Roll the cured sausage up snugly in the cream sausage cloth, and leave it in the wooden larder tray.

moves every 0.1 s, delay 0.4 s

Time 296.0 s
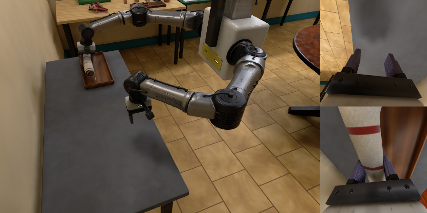C543 R392663530484598493592518535044e472608571 L483658403500600500406500467062e556609368

hold
hold
hold
hold
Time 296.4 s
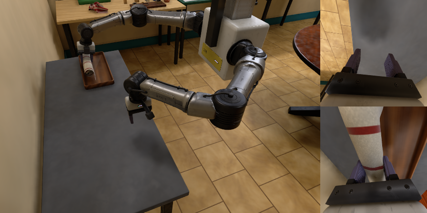C543 R392663531483598493592518535044e472609570 L483658403500600500406500467062e556609368

hold
hold
hold
hold
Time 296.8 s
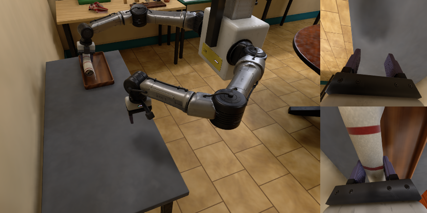C543 R392663531483598493592518535044e472609571 L483658403500600500406500467062e556609368

hold
hold
hold
R502509501
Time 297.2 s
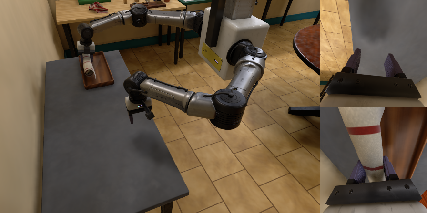C543 R392663531483598493592518535044e472609571 L483658403500600500406500467062e556609368

R504520502
R509523504500500499500
R513519505
R516516506
R516514507
R515510506
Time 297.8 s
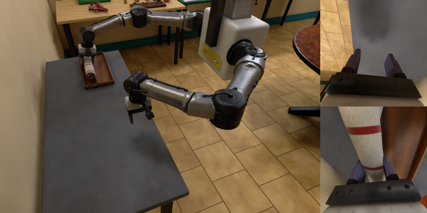C543 R393669532484598494592518535044e472611572 L483658403500600500406500467062e556609368

R512506505e503495513
R507502503e502496508
Re500500503
hold
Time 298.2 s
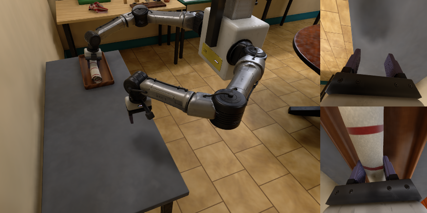C543 R400676534484598494592517535044e473612580 L483658403500600500406500467062e556609368

hold
hold
hold
R500499500500500500522
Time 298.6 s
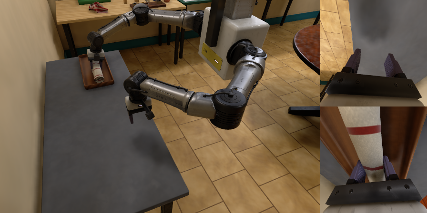C543 R402677535484599493592517535044e474612584 L483658403500600500406500467062e556609368

R500498500
R500497500
hold
R500498500
R501497501
R503487501
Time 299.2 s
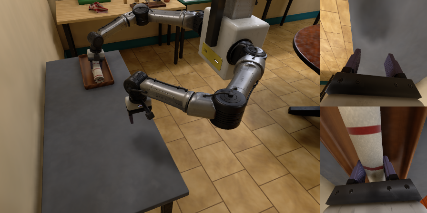C543 R402677535484599494592517535044e474612584 L483658403500600500406500467062e556609368

R504476502
R505465502e504478508
R506460503
R507458503
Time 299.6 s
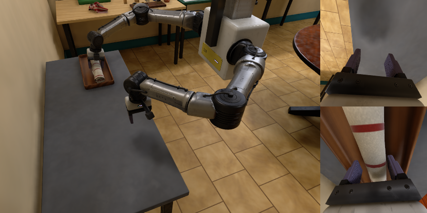C543 R402676535484599493592517535066e474611585 L482658403500600500406500467062e556609368

R507461503500500500500
R505469502
R503478501
R502488500 L500500500
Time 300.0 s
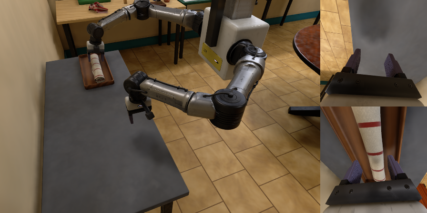C543 R405662536484598493592517535066e476603588 L482658403500600500406500467062e556609368

R501496500
hold
hold
hold
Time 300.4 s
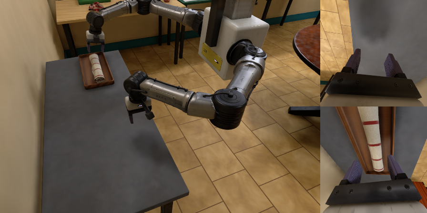C543 R407650537484598493592518535066e478597591 L482658403500600500406500467062e556609368

hold
hold
hold
hold
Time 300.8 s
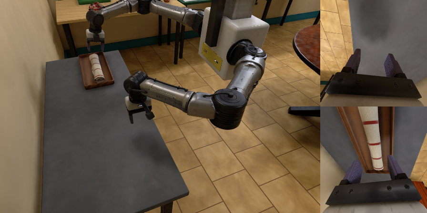C543 R407648537484598493592517535066e478597591 L483658403500600500406500467062e556609368

hold
hold
hold
hold
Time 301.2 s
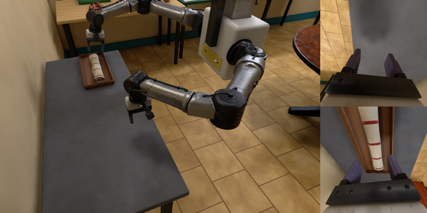C543 R407648537484598493592517535066e478597591 L483658403500600500406500467062e556609368

done
